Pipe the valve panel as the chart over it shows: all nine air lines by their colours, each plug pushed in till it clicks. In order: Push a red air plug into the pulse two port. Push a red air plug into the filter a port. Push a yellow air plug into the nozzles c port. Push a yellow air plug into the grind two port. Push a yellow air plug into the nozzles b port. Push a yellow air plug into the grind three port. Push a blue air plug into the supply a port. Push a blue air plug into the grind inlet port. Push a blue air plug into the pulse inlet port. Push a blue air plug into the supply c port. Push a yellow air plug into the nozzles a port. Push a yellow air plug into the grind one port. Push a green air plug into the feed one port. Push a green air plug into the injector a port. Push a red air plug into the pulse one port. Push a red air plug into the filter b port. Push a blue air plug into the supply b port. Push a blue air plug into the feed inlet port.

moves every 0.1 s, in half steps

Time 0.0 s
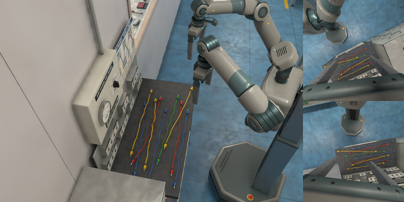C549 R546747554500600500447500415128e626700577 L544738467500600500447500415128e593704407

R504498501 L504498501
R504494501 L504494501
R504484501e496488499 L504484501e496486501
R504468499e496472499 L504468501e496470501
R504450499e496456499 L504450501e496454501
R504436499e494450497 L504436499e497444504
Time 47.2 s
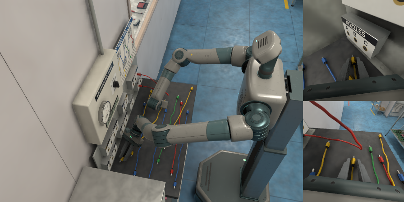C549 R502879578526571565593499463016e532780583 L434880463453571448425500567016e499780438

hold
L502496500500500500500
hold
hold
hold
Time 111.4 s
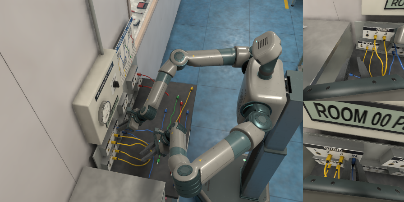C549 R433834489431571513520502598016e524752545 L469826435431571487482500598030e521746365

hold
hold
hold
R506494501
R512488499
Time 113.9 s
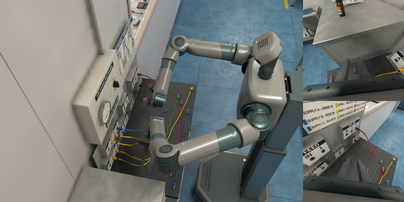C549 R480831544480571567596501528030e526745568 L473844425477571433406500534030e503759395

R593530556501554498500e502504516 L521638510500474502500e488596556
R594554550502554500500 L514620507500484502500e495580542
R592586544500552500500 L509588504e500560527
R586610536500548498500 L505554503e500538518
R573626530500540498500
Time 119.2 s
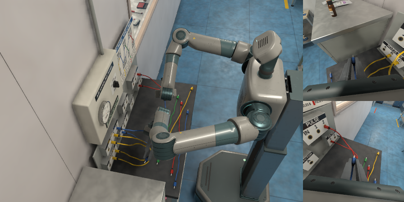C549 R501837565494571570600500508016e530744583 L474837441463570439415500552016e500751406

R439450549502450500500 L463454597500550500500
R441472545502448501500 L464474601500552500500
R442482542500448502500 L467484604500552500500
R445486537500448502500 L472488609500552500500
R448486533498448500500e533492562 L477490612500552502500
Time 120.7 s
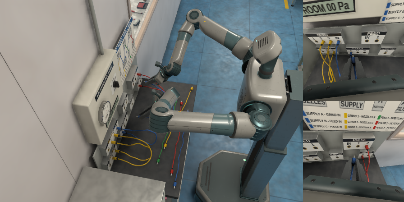C549 R474828578436571529541500591016e553738621 L465832510430571503505501600016e497743434

R488488493500454500500e545500545 L485576602502540500500
R492490492500462502500 L471596579502530501500
R498492492498474500500 L460610550502520501500
R501494494498486500500 L453616527
L446610515
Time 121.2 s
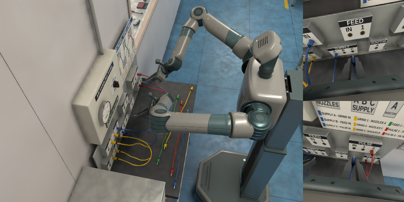C549 R473827577431571514521501598016e561738628 L458852524431571515522501598016e497757442

R501496498 L443598509
L444572507
L452546507
L468522503
hold
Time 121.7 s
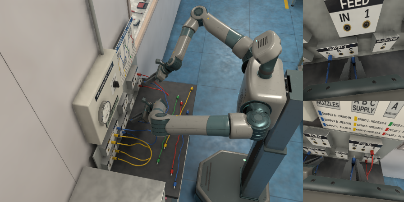C549 R472827577431571514521501598016e561737629 L448864526431571515522501598016e498768445

hold
hold
R501498498
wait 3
R501498494 L501498494
hold
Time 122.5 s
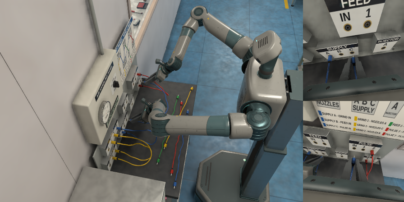C549 R472827577431571514521501598016e561738629 L447864526431571515522500598016e498768445

hold
hold
hold
L496496499
L488496501
L478496503
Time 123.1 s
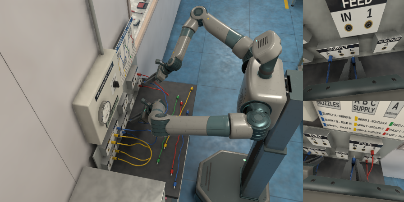C549 R472827576431571514521501598016e561738628 L447864525431571515522500598016e498768445

L472496504e501496514
L470496505
L470496503500500500500
L470496505
L470496503
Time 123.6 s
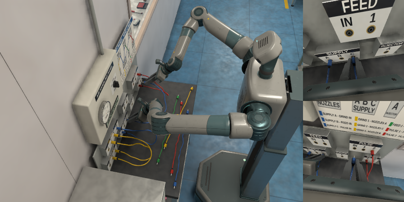C549 R473827576431571514521501598016e561738628 L442864526432572515522500598016e498767447

L472498502
hold
L484498500
L485498499
L496498499
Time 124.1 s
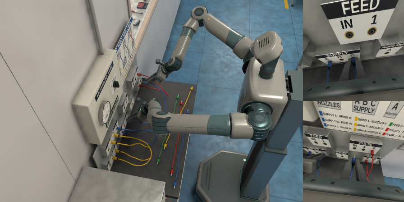C549 R473826576431571514521501598016e561738628 L441864527432572515522500598016e498767447

L503496497
L505496497
L505496497
hold
hold
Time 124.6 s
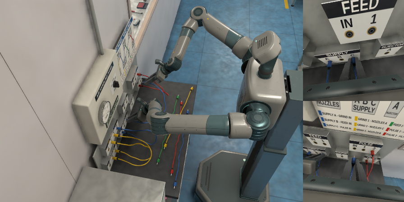C549 R472827576431571514521501598016e561738629 L441864527431571515522500598016e498767447

hold
hold
L505496497500500500514
hold
hold
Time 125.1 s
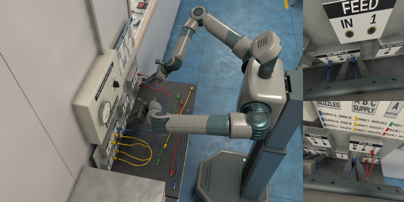C549 R472827576431571514521501598016e561738629 L441864526431571515522500598030e498767447

hold
L505496497
R501498498 L512490497
R500500498 L525472494
R494506499 L544450488
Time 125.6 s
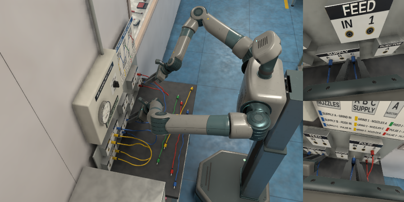C549 R472827576431571514521501598016e561738628 L444862526431571515522500598030e498766446

R482518500502498501500 L562424484
R466530504 L576400480
R452534507 L582384481
R445532509 L583374485e501404479
R449520510 L576374493
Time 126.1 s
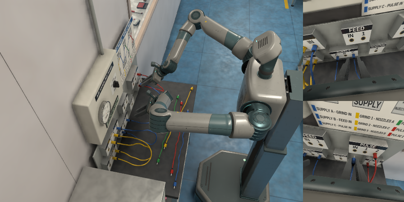C549 R464833578431571514520500598016e557742626 L458841523431571516522500597030e497752440

R466510506 L567380505500498500500
R482502502 L552404511
L534434515
L519462512
hold
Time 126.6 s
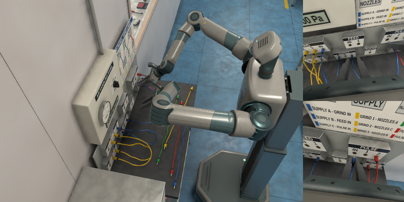C549 R460834579431571514520500598016e556743625 L466826526431571515522500598030e498740441

hold
hold
hold
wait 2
R496498499
R488498501e493512496
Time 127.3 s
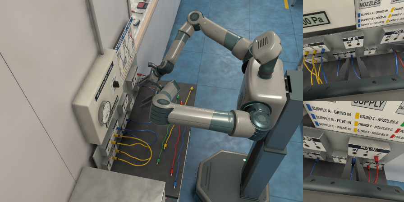C549 R460834579431571514520500598016e555743624 L466826526431571515521500598030e498739442

R478498503e493520497
R472496504e490522494
R470498505e490518492
R470496505e487514489
R470496505
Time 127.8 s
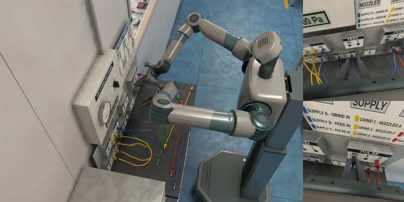C549 R455834580431571514520500598016e554746624 L467826526431571515521500598030e498739442

R470498505
R475498506
R479498505
hold
R488498503
R496498501
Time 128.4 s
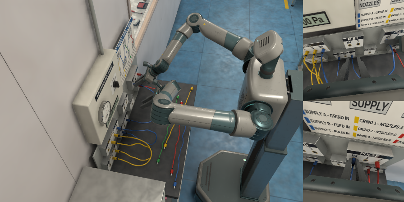C549 R454834580432572514520500598016e553746623 L467826526431571515521500598030e498739442

R506496499
R508496498
hold
R505496497
hold
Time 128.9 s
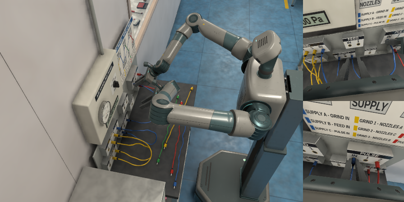C549 R454834580431571514520500598016e554746624 L466826526431571515521500598030e498739442

hold
hold
R505496497502500500514
hold
hold
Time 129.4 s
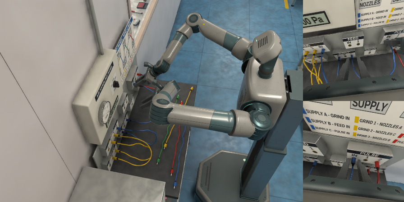C549 R454834580431571514520500598030e554746624 L466826526431571515521500598030e498739442

hold
R505496497 L501498496500498500500
R511490495 L500500492500494500500
R524478497500502500500 L501500479500486500500
R543464498500504500500 L502502465500474500500
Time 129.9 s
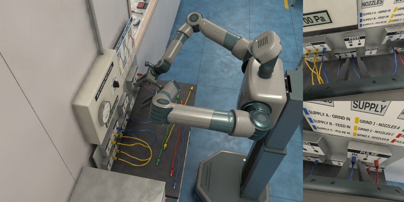C549 R456832580431571515520499598030e555745624 L466826524431571512517500599030e498739442

R556460510500512500500 L505504452500462500500
R565468524500524500500 L507506443500454500500
R569484541500536500500 L512508438500450500500
R570500556500546500500 L518508434500448500500
R570508562500550500500 L522508433500446500500
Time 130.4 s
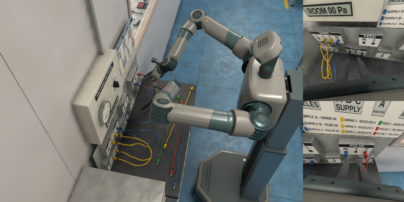C549 R469828587435571528539500592030e559743628 L468828513430571490486500599030e498742445

R574514563502552500500e500510502 L528506434500446500500
R580516564502552500500 L534506435498446500500
R586516560502554500500 L539506438499446502500e501520522
R589516557502554500500 L544506441499446502500e502510528
R593516555502554500500 L549508444498448500500e507490537
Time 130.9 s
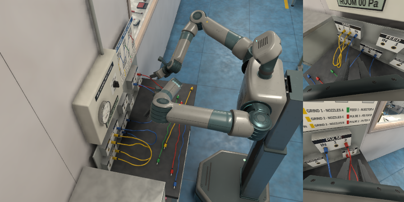C549 R485832599449571549569500572030e560745630 L475829501439571465451500587030e498746449

R596516550502554500500 L553508445498448500500e509472541
R599516545502554500500 L558508448500446500500e512470542
R604516540502554500500 L563508453500446500500e514468544
R607516535502554500500 L568512456500446500500e511488537
R608516531502554500500 L571530459500446500500e505518530
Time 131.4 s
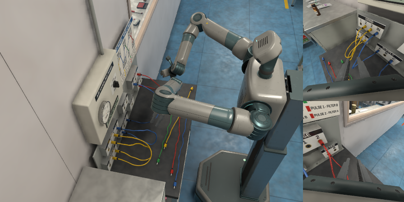C549 R504835608470570564590500543030e562750631 L486832492455571446423500564030e501740457

R611516526502554500500 L573560462500446500500e500554527
R609516520502554500500 L573594469500448498500e498586525
R608516514500552500500e505522505 L570618474500452498500
R607516510500550500500e500510498 L561630482500460500500
R610516505500550500500e500500500 L546636487500472500500
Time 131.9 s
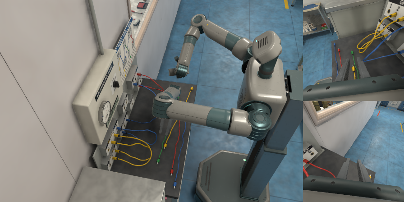C549 R526839612494571571600500508030e563754633 L500852486475570434406500535030e500755462

R613532499501552498500e490498494 L531624491500482500500
R616556494501554498500e488522493 L517596494
R610584489501552498500 L507564496
R601606485500548500500
R589614486500542500500 L501512498
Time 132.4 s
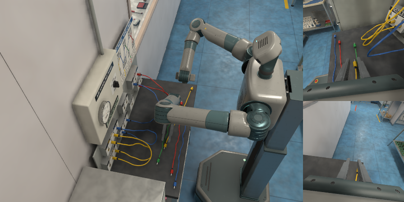C549 R547854611518570569597500474030e562761632 L502868486479570432405500530030e502770465

R573610485500534500500
R551586488500524500500
R529554491
R513526493
hold
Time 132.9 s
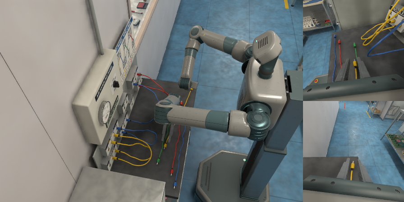C549 R555868609528570566592500461030e562773631 L502868486479570432405500530030e502770464

hold
hold
hold
R501508498 L501508498500500500496
R501518498500502500500 L501520498
R501536498e491518488 L501538498
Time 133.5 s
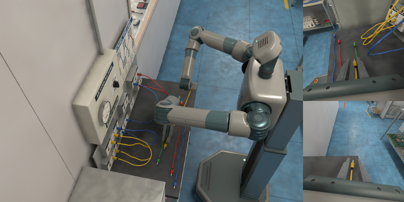C549 R555870609528570565592500461030e562774630 L502870486479570432405500530026e502771465

R501548498500504500500 L499548496500498502500
R503552495 L499548496
R503548495498504500500 L503536495
R503534497 L513522495
R501518498 L521510493
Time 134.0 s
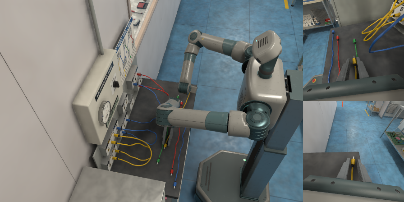C549 R555879609530571564591499459030e561780628 L503877485479570432404500529026e504777466

L521510493
L515512492
L507512494
R501498498
hold
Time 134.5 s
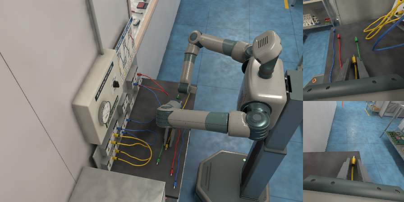C549 R555880609529571564591499459030e561780628 L505880484479570432404500529026e504779466

hold
hold
R501498498500500500470 L502498500502500500474
hold
L501498498
L501498498500500500500
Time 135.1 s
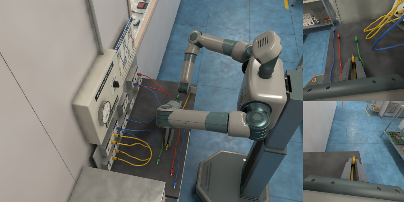C549 R555880609530571564591499459016e561780628 L505880485479571432404500529016e504779465

hold
hold
R500482498 L502482500
R497460497 L502462500
R488424494 L498424499500502500500
R481392490500498502500 L492392492500506500500
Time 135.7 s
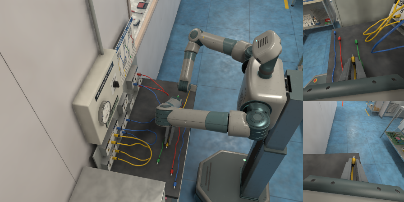C549 R554873609529571564591500459016e562777629 L505873485479571433405500530016e503776465

R465374481500492502500e487420507 L477372479500514500500e480396466
R449370473500484502500 L461366464500522500500
R428374463500476502500 L446370453498530500500
R413380452499468504500 L436376445498534500500
R405390444499464506500e445394447 L431384442498538500500
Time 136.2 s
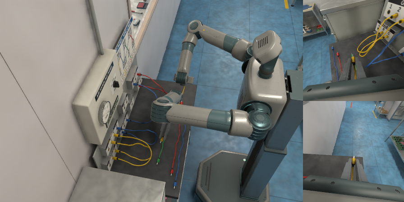C549 R541849603518573566596501472016e558762628 L495848478467571438411499546016e499754454

R397400436497460507500 L426394439498540500500
R391420427497456507500 L424416436498544500500
R386442415496452507500 L419440433498548500500
R382464406496450509500 L417462433500552500500
R382480400496448511500 L417476435500552500500
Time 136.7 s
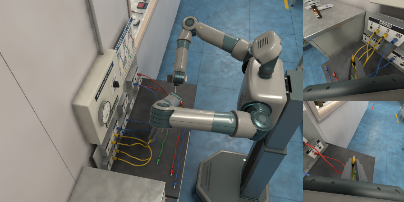C549 R519836587494574567600506503016e547747615 L479834465449571451430500572016e498736434

R383488394496448511500e449484423 L422484438500554500500e512480366
R386490387496446511500e452484425 L427488441500554500500e517510350
R389488382494446510500e456486426 L432488444500554500500e524534336
R394488377494446510500e461490429 L434490447500552502500e533548330
R397486372494448510500e465492430 L439490448500552502500e544554334
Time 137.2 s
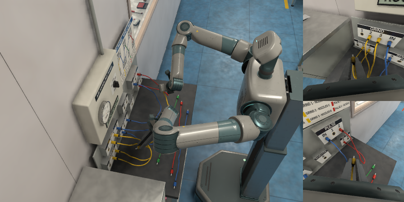C549 R496834565467575557592512538016e537743600 L464832454436571472461500592016e502737405

R400488369494448510500e469506435 L446490451500552502500e556556333
R403486366494448510500e471512439 L450488454500552502500e565548345
R409486365494448510500e474510440 L457488457500552502500e570534361
R415484362494450510500 L460492460500552502500e575530372
R419484361494450510500 L462498461500550502500e576532384
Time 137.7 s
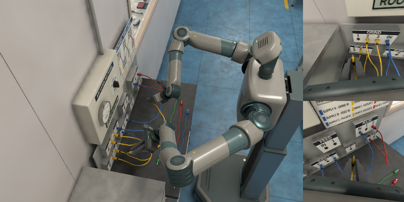C549 R479831540447574542575518563016e531744587 L455831446430571494491500600016e514745375

R424482357494450510500 L461518464500548502500
R427482355494450510500 L455542467500546502500
R433480351494450510500 L449570477500540500500
R437480350494450510500 L446592488500530500500
R443478349494450510500e486506438 L446606498500518500500
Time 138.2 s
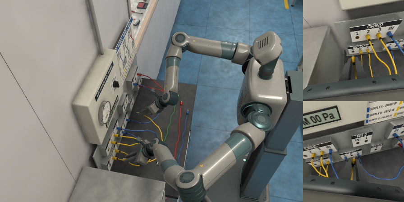C549 R463828508432571517546524585016e527744574 L444842439431571515522500598016e524752362

R449478352494450510500e488502437 L446614508
R460480370494456510500 L445612513
R472484396496466507500 L442602515
R485488434495478505500 L446576517
R494494466 L453548517
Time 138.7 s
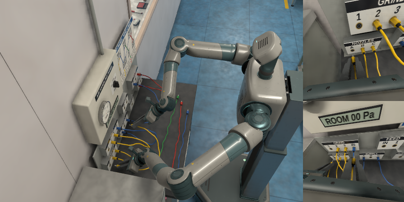C549 R455825486427568498523528593016e525744563 L433862441432571517525500597016e517764370

L470522513
hold
hold
L500498502
hold
hold
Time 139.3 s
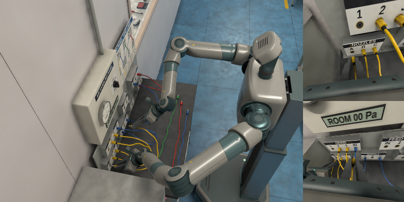C549 R455825485426567496521529593016e525745563 L429864442432571517524500597016e515766374

hold
hold
R503496505 L503496503
R503496505 L503496505
hold
hold
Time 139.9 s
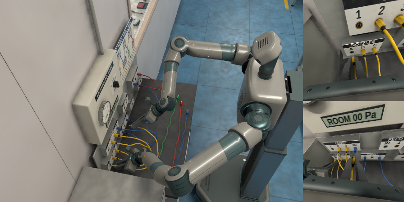C549 R455824485426567496521529593016e525745564 L429864443432571517524500597016e515766374

R503498503
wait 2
L496498501
L488498501
L480498503
L472496504
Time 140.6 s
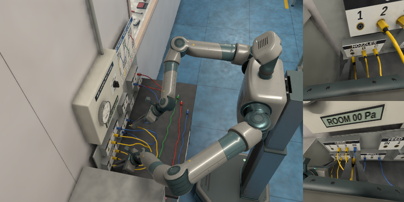C549 R455825486426567496521529593016e525745564 L427864443432571517524500597016e514766375

L471496507
L469496509
L471496509
L471498509
L475496506
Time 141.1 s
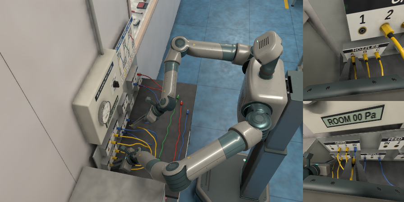C549 R456824485426567496521529593016e525745564 L423864443433572517524500597016e512765379

hold
L486496503
L488496503
L499496502
L506496501
L508496500
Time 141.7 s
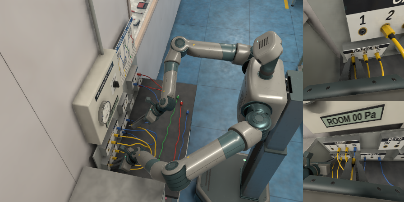C549 R455825486426568496521529593016e525745564 L423864443432572517524500597016e511765379

hold
hold
hold
hold
hold
L507496503500502500514
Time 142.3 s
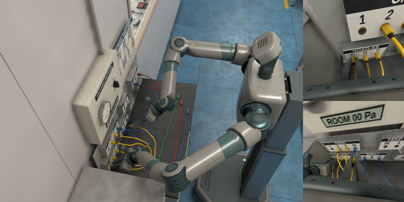C549 R455825486426567496521529593016e525745564 L423864443432571517524500597016e512766378

hold
hold
hold
L506494499
L512488497
